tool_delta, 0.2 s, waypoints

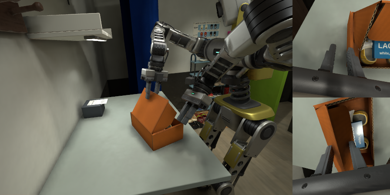R 9 237 617, -19 98 -10, 87 22 45, 32. L 122 296 493, -59 75 -29, -33 11 94, 23. Base. Camera 412, -2 36 93, 100 7 0

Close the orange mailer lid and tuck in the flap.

R498518511518501500499 L525478498473478566489 B500500500
